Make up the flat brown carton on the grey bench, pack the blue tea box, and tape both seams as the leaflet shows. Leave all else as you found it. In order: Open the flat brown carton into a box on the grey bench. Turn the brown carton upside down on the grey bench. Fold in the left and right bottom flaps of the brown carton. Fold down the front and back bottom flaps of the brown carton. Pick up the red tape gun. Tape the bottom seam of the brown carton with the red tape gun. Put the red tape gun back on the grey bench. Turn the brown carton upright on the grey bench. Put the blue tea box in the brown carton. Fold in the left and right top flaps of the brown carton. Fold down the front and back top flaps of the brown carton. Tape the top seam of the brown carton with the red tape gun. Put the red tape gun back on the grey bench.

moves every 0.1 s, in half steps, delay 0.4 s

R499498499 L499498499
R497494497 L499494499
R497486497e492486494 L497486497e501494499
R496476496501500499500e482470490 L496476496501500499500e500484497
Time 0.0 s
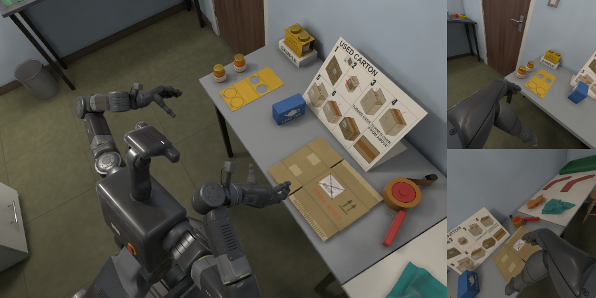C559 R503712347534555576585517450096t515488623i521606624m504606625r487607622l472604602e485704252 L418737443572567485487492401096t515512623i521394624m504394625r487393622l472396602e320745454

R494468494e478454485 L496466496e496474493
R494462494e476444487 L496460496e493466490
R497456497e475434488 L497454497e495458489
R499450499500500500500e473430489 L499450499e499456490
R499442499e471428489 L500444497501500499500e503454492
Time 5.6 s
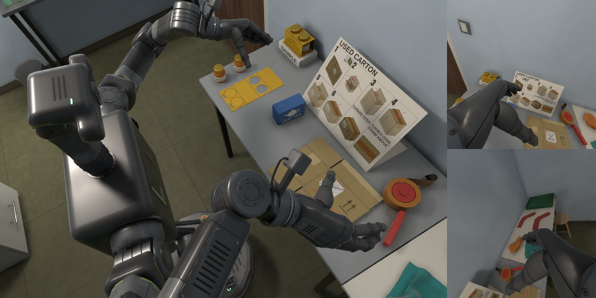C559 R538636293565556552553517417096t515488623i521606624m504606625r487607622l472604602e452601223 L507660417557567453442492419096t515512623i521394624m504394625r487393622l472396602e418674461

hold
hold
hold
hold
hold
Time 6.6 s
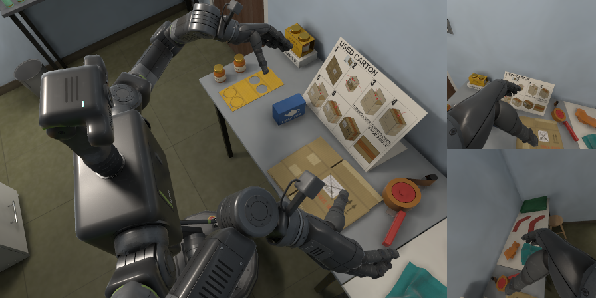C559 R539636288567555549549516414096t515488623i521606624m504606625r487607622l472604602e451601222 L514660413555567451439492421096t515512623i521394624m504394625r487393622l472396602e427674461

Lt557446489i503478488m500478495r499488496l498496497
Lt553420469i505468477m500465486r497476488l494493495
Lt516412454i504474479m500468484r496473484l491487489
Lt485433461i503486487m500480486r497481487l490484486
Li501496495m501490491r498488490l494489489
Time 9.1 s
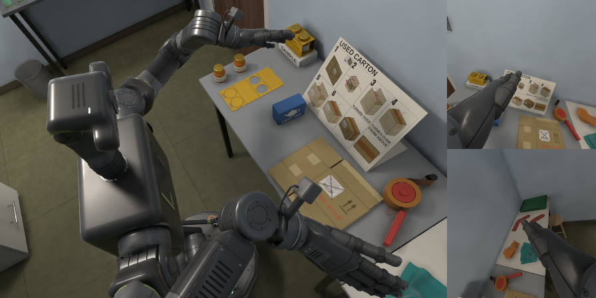C559 R539641288567555549549516415029t556604574i527644597m505653603r483645597l460621587e449604223 L513665413555567450439492421030t555396574i527356597m505347602r483355597l461380588e433687457

hold
hold
R501500499504500502500
R501504499508502503500
R500508497515502507500
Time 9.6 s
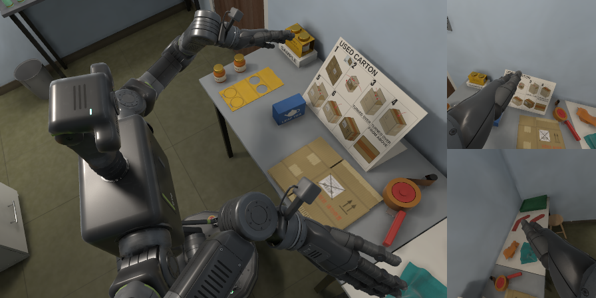C559 R539640288567555549549516414030t556604575i527644597m505653603r483645597l460620589e448604224 L513665413555567451439492421030t555396574i527356597m505347602r483355597l461379588e434687457

R499512499524502510500e499512487
R500514500532504514500e498514483
R499514501539506515500e500520480
R498516504548506518500e504528472
R498514507555506523500e504532469
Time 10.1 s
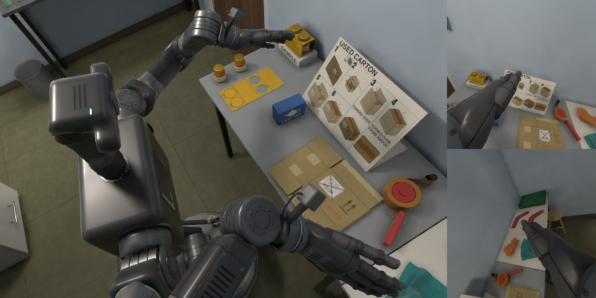C559 R539642288565553554547527416030t555604575i527644597m505653603r483645597l460620589e449606221 L513665413555567451439492421030t555396574i527356597m505347602r483355597l461379588e434687457

R500512508563508526500e505536468
R501506510570510527500e505542465
R501502513577512529500e508550462
R504494513581512533500e509554463
R508484512588514535500e511560462
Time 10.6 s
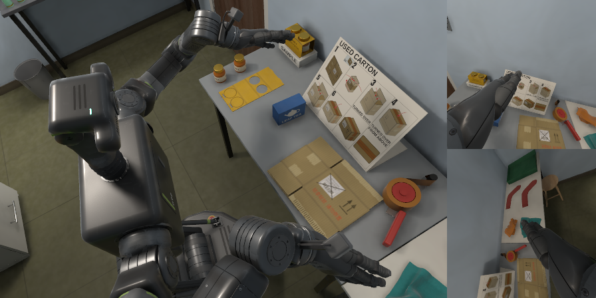C559 R538645290561537570534568435030t555604575i527644597m505653603r482645597l460620589e450613215 L513665413555567451439492421030t555396574i527356597m505347602r483355597l461379588e434687457

R514476506595516539500e512564464
R520468500599518543500e516570465
R527466491602518546500e516574468
R536462480608520549500e519580471
R546466467609522554500e520584475
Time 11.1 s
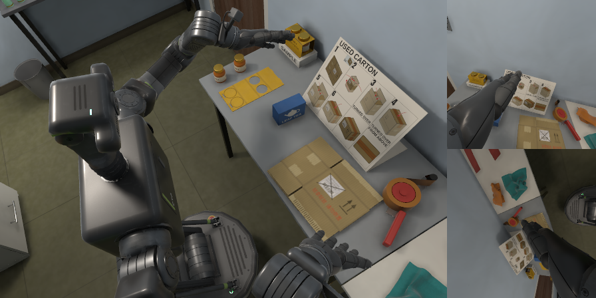C559 R540641293565499576502600500030t555604575i527644597m505653602r482645597l460620589e452627205 L513665413555567451439492421030t555396574i527356597m505347602r483355597l461379588e434687457

R555474456612520559500e525590479
R565488446613520564500e529590487
R574502438613518569500e527588491
R579526435611516573500e531592498
R581548440610516575500e532594502 Ll500501500
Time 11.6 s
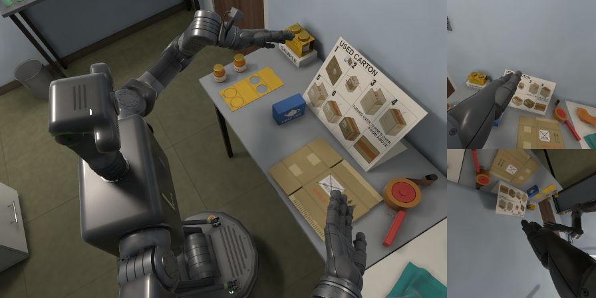C559 R551632285585474547471550581030t555604575i527644597m505653602r482645597l460620589e457647199 L513665413555567451439492421030t555396574i527356597m505347602r483355597l461379588e434687457

R580572451607514580500e536594512
R579596464605510585500e536590518
R573614483601504586500 Ll499496495
R562632507595502589500
R550640529593500591500e539584538 Ll499496495
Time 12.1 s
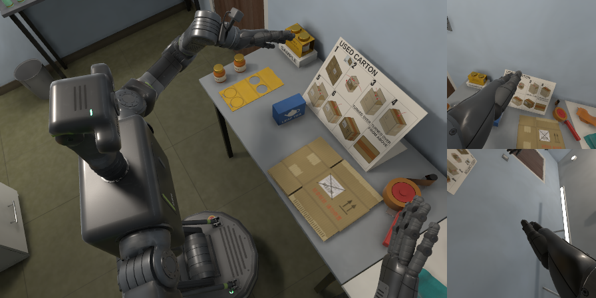C559 R569640270598502521483452586030t555604575i527644597m505653602r482645597l460620589e463665198 L513665413555567451439492421030t555396574i527356597m505347602r483355597l461380589e434687457

R538644549588498593500e540584545
R531648564587496597500e543576551
R528648573584500605500
R522640576575502608500
R515622577564502605500
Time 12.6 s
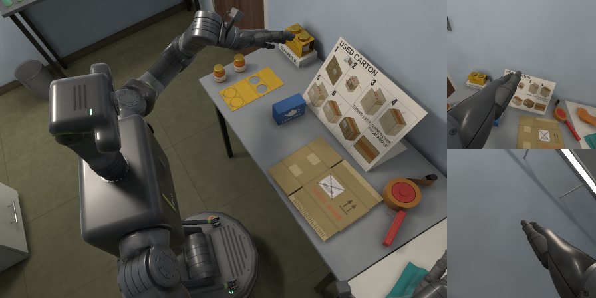C559 R585674271574551543547414521030t555604575i527644597m505653602r482645597l460620589e473686205 L514665413555567451439492421030t555396574i527356597m505347602r483355597l461379588e434687457

R507602577553502599500
R494580578544502593500e551516562
R483562580536500584500e548506556
R475546581531496579500e545502556
R468532580527492571500e543502556
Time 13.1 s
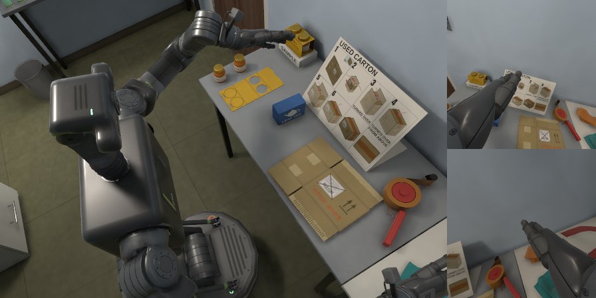C559 R589712294516552584598498483030t555604575i527644597m505653602r482645597l460620589e488704224 L514665413555567451439492421030t555396574i527356597m505347602r483355597l461380588e434687457

R464518576521490566500e538498555
R463508568517490558500e534494550
R466500560513490551500e529492545
R469496552510490543500e524492540
R471494545506492536500
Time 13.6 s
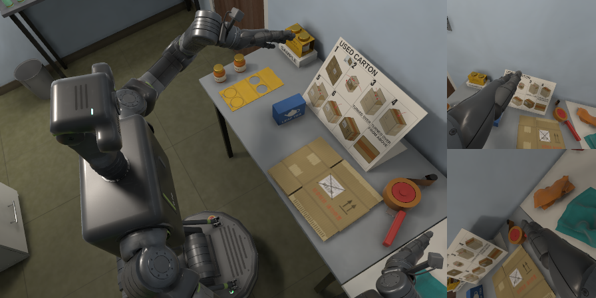C559 R581723315483527595575565495030t555604575i527644597m505653602r482645597l460620589e498705238 L514665413555567451439492421030t555396574i527356597m505347602r483355597l461380588e434687457

R475492535505492528500
R480492525504494521500
R485492517504494516500
R491494508501496510500
R496496504
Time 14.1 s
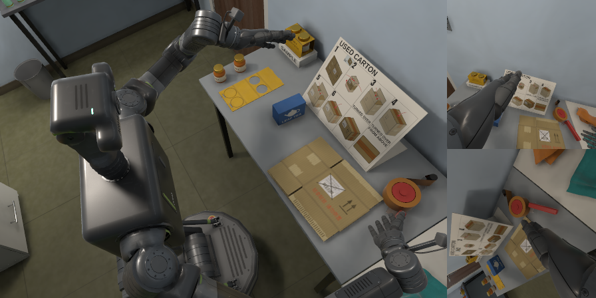C559 R573722328468510594546589506030t555604575i527644597m505653602r482645597l460620589e504704248 L514665413555567451439492421030t555396574i527356597m505347602r483355597l461379588e434687457

R497498500
hold
hold
hold
hold
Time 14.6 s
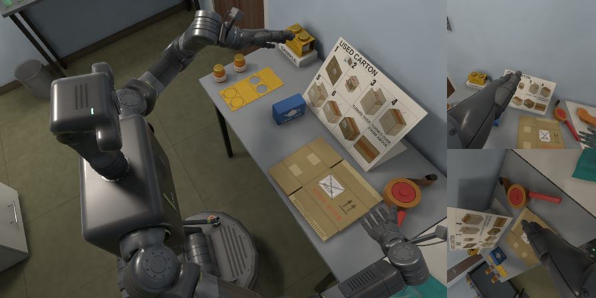C559 R571721330465506593539592508030t555604575i527644597m505653602r482645597l460620589e505703251 L514665413555567451439492421030t555396574i527356597m505347602r483355597l461379588e434687457

R497496497
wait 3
R497514500 L497520500477498505500
R497530500 L496544498454494513500
R496538498501500499500 L494558500442492517500
R497536500 L494558500443492516500e466560488
R497538500 L496560498443492516500
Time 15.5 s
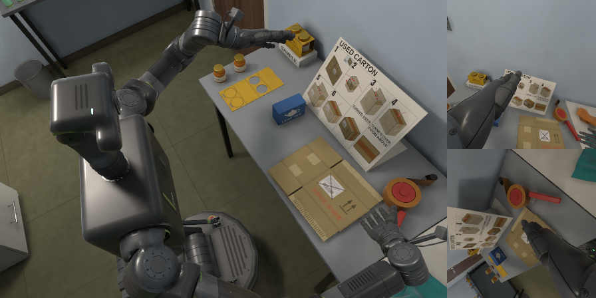C559 R571721330465507593539592508030t555604575i527644597m505653602r482645597l460620589e505703251 L514665413555567450439491421030t555396574i527356597m505347602r483355597l461379588e433689457

R497538500 L499566496442494517500
R496532498500498500500 L503576494442494514500l500501500
R497528497 L507590493443492513500
R499526499500500500500 L513608488442490509500
R499526499 L519622485442490506500l499496495
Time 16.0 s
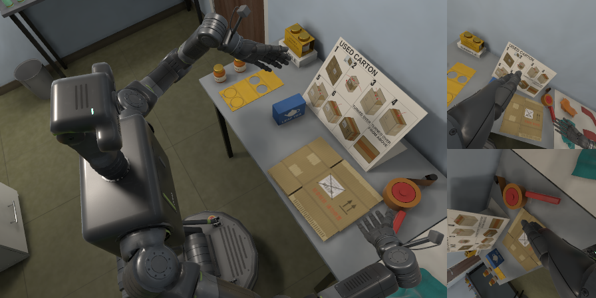C559 R571731330465506593539592509030t555604575i527644597m505653602r482645597l460620589e504707252 L513679412552542426448446434030t555396574i527356597m505347602r483355597l461379588e424704454

R499526501 L523634484442490506500
R499526499 L526636484442490506500
R499526499 L523634484446488504500
R499526499 L519630485453488503500
R497526500 L510614490472488502500
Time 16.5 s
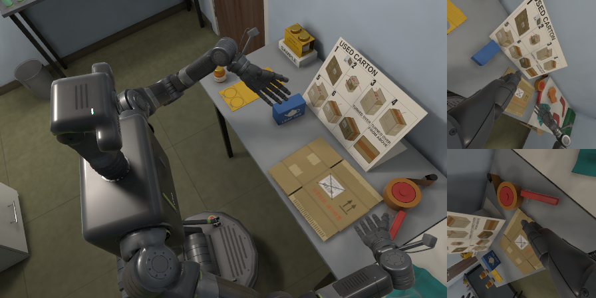C559 R570739330464506593539592509030t555604575i527644597m505653602r482645597l460620589e503709255 L517705409555504417457416468030t555396574i527356597m505347602r483355597l461381590e411726439

R497526500 L504600493492488500500
R497524500 L500588497503488500500
R497522500497502500500 L499580499506490500500
R497514500 L497548500503494500500
R499504501500500500500 L497518500
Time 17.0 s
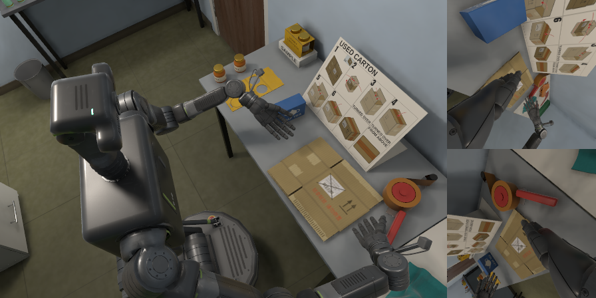C559 R570746330464506593539592509030t555604575i527644597m505653602r482645597l460620589e503711257 L522736407563475427460408498030t555396574i527356597m505347602r483355597l461379588e406739420

hold
hold
R499498499
hold
hold
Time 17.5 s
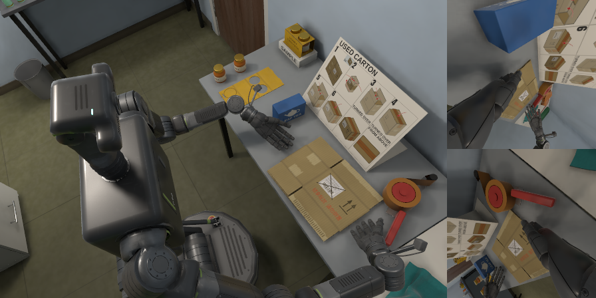C559 R570751330465507593539592508030t555604575i527644597m505653602r482645597l460620589e502712259 L522750406567476430460409494030t555396574i527356597m505347602r483355597l461379588e404742415

L497494500
hold
hold
L499498499
hold
hold
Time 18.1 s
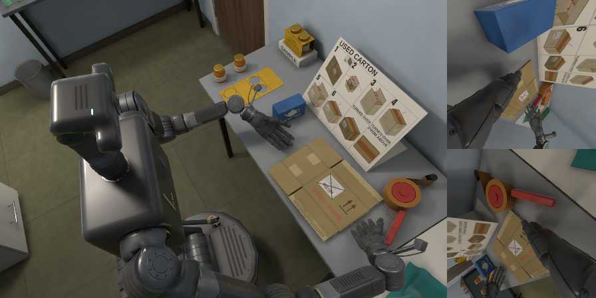C559 R570751330465506593539592508030t555604575i527644597m505653602r482645597l460620589e503712259 L522749407567476430460408493030t555396574i527356597m505347602r483355597l461379588e404741416

R497500500 L499500499
R497504500 L499504499
R499508501 L499508496
R499508501 L499510496l500501500
R499508501 L500510494
R496510501 L502510496
R496510501 L502508496l499496495
R496510501 L500508497
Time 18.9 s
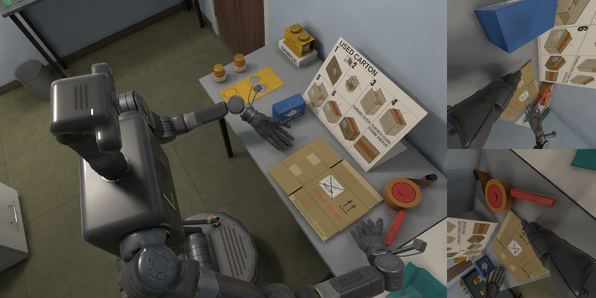C559 R570752330465506593539592508030t555604575i527644597m505653602r482645597l460620589e503712260 L522751406567476430460408493030t555396574i527356597m505347602r483355597l461379588e404742415

R497498500r500499501 L497496500
R497496500m499501498r500501500
hold
hold
Rr499501499
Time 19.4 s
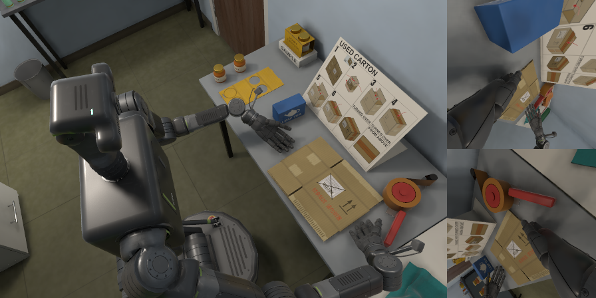C559 R570754330465506593539592508029t555604575i527644597m505653603r483644598l460620589e502713260 L523753405567476430460408493030t555396574i527356597m505347602r483355597l461380589e404742414

Rm500500501r499501498
Rm500501500 L499500499
R496498504r499502497 L504500493
R493498510m500501499r500502497 L509502486
R488498517501500501500r500502497 L510502482497498497500
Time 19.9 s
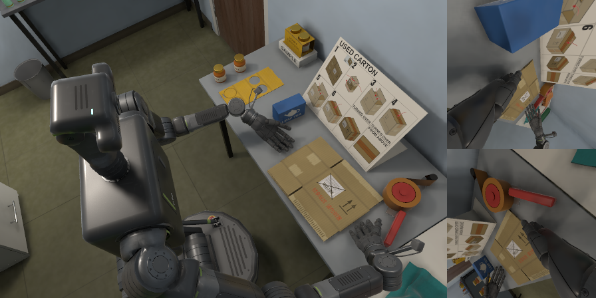C559 R570754331465506593539592508030t555604575i527644597m504653602r482645598l460620588e502713260 L523752405567476430460408493030t555396574i527356597m505347602r483355597l461379588e404742414

R487498518504500502500 L509502483493498496500
R490494515511500506500 L505500487489500494500
R493490510517500509500m499500499r500502497 L503498492486500491500r499500500
R494486511520500512500 L503492492485500490500
R493482513520498512500r499500500 L503486492485502490500m498501501
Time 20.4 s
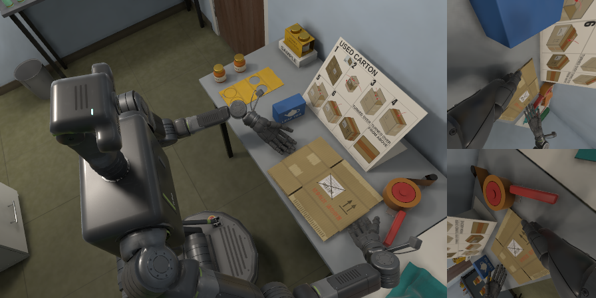C559 R568754333465505594539592509030t555604575i527644597m505654602r482643600l460620588e501714260 L525753402567473431459409495030t555396574i527356597m505347602r483355598l461379588e406743412

R491476517520498512500m498498502r498499500 L503482492482502490500m497502503r497503503
R490474518520498512500m498497502r498498501 L502480490480502488500m497504504r496504505
R487474518522496512500m498496503r498497503 L502478487480502488500m496504506r495505506
R485474519522496512500m497496503r497497503 L502476484479504487500m496507508r495507509
R485478522521496510500m496496503r496496503 L503478483m496507509r494508511
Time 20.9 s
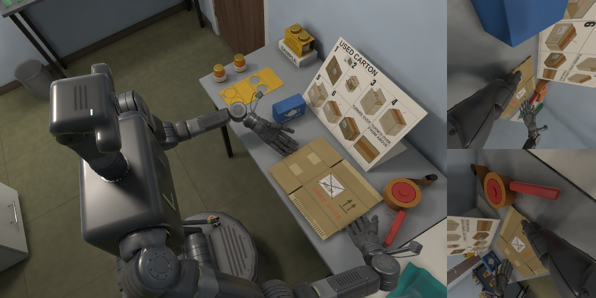C559 R569751333466494594533593517031t555604575i527644597m506657598r484648593l460621588e501714262 L525751403566465434454411501032t555396574i527356597m506342597r485350591l461379588e406744410

R484486521m496497502r496496504 Lm495511512r494510514
Rm495497502r495496503 L505488479m495510511r493511514
Rm495497501r495497503 Lm495510511r493513515
Rm494498501r494497503 Lm495511511r493514516
Rm495496503r495495504l500502497 Lm495512511r494514515l500501500
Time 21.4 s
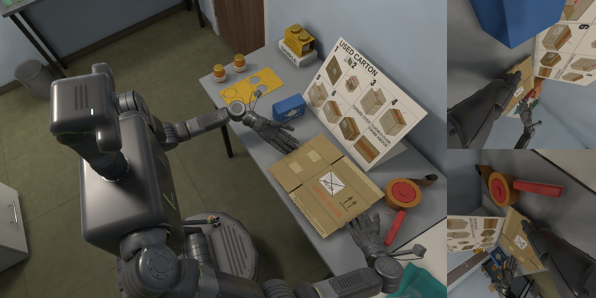C559 R569747333467488594530593523032t555604575i527644597m507658596r484650592l460621588e501714262 L524749405566461436452412504032t555396574i527356597m506342597r484348588l460379588e406744409

R484480521m495492508r495494507 L505496479m495506504r494513514
R487468518m496489513r495493509 L503504480487504493500r494512512
R488460517m496488516r496488515 L503508480489504494500m496502499r494510510l499496495
R488460514m497488516r497488515 L503508483490504496500r495512511
R487470515m497488516r498487516 L503502483m498502501
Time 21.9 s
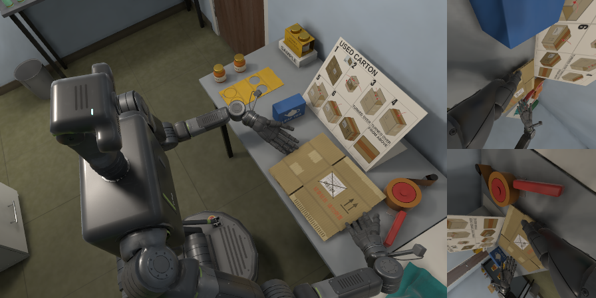C559 R569747333467488594530593522034t555604575i527644597m504663586r482655581l461621588e501714261 L524749405566461436452412504028t555396574i527356597m504350606r482355597l461381590e406744409

Rm498489514r498488514 Lm499501500r497513511
Rm498490513r498489513 Lm501500500r498511509
Rm498490512r498489513 Lm501499500
Rm498490511 Lm501503505r498511510
R487496515m498491510r497491510 Lm501500501r498511510
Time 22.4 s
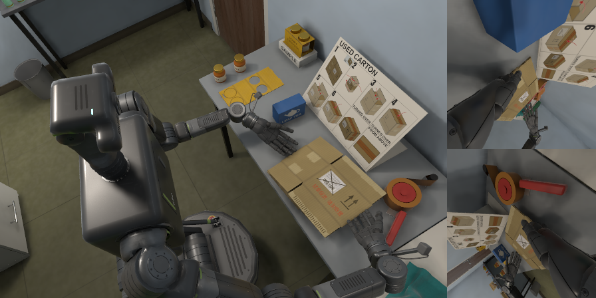C559 R569740332467487593530592523032t555604575i527644597m503657595r481649590l461621588e502713259 L524752404566463435453412503029t555396574i527356597m501348601r480355598l461380588e406744409

Rm498494507r497491509 Lm501502503r498510511
Rm497494507r497490510 Lm501503504
Rm497493508r497492508 Lr497511511
R485486519r497492508 L510494479492502494500m501504505r497512512
R484462524r497492508 L516496468494502497500m500505506r496513512
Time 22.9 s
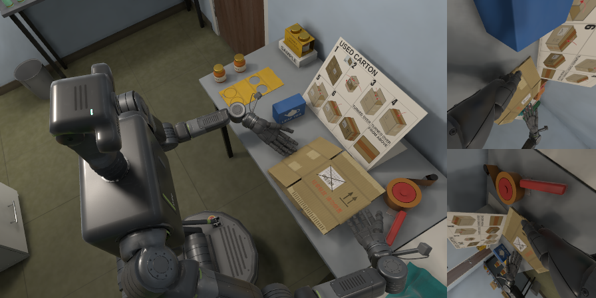C559 R569740332467486593530592524029t555604575i527644597m504652602r482643598l461621588e502713259 L524752404566462435453412503030t555396574i527356597m503346601r482354596l460379588e406744409

R481440526508496506500m497495505 L522498457494504497500
R482428525504496504500r497494506 L525500448494504497500
R481430529500496503500m497497503r497496504e505486485 L530498444493504496500r494510509
R475436540497496500500m497500500 L531496443r494510508
R465454556496498498500m497502498r498501500 L528496451r495507506
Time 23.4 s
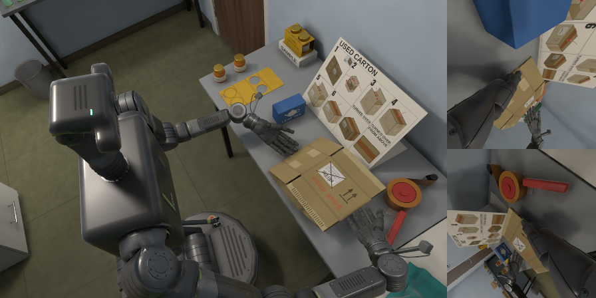C559 R568733334467487593530592524027t555604575i527644597m505649607r483639603l461621588e501713257 L526753402567466434455411500029t555396574i527356597m505348604r484356599l460379588e407744409

R455476568496498498500m498503497r499503498 L519496462489500494500r498505505
R450498575496500498500m499503497r499504496 L512496475487500493500m500499499r499503503
R450512575496500498500m499503497 L505496487485500490500m500496496r499503503e509502486
R457522568m500501499r500503497 L500498500485500490500r500504504e504500496
R462528561500498500500m501502497r500503497 L494502508483500491500m500497497r500503503
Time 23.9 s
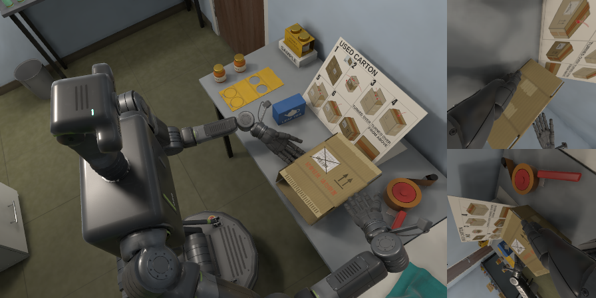C559 R562720344465494594533593518027t555604575i527644597m503649607r481640604l461621588e502711254 L532754391566464433454411502028t555396574i527356597m504351607r478361603l460379588e412746404

R466530552m502501499r501499501 L490504515482500490500r501502503e501502499
R471532545m502501498r501497503 L487504518480500488500
R488512517m501501499r500497503 L488502517m500501501r502500500e498498504
R512474475r499500500 L496492504499500499500r503502501e495496513
R534452437504500502500r497501499 L500486494508500503500m500500499r503502502e492496518
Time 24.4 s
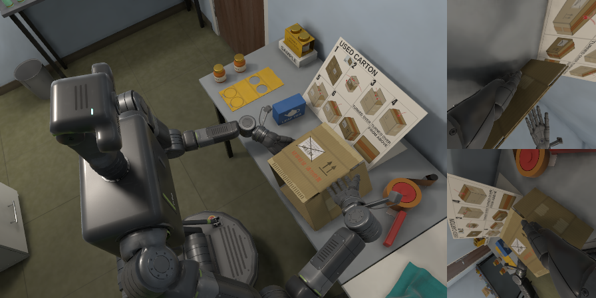C559 R552726360465497594534593516029t555604575i527644597m503653603r482645598l461621588e500715259 L532754391562451439448416513030t555396574i527356597m504346602r477359602l460379588e413746402

R547448419506500503500r498501498 L502486493511500506500r504502502l500501500e492496518
R550462413506500503500r499500499 L499486496513500507500r503500500
R552472412507500504500 L499480501513500507500r502499499
R550480411507500504500r500501498 L496478507513500507500r500497496l499496495
R552480412506500503500r501501499l500499500 L494476508513500507500r499497497
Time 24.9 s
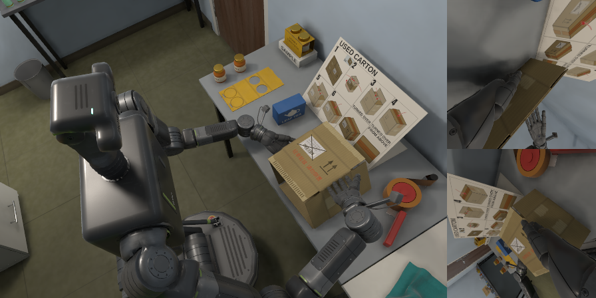C559 R556722353465495594533593517030t555604575i527644597m504654601r482644599l461621588e501713256 L531753393562451439447416513029t555396574i527356597m504347603r482358601l460379588e412745405

R538494430497512500500 L491482503518496508500
R515518461483534497500 L493490493531492506500
R492538486472550494500l499504495 L492496486538488505500
R483542497468554492500 L492496483541484502500
R483542502468556492500 L492496483542484504500
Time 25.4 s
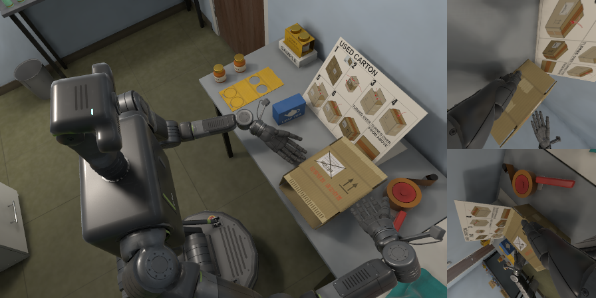C559 R570717332468491594531593519030t555604575i527644597m504654601r482645597l461619590e504707252 L530749394566464434454411502030t555396574i527356597m504347602r483355597l460380589e409743413

R484542504469556494500 L496498482542484504500
R483544505473550489500 L498500483542484504500
R483544505478540482500e483518497 L496502482542484504500
R483544505487518471500e473524492 L498502480542484504500e501516441
R483546505498492458500e462526481 L496506476541486502500e502510456
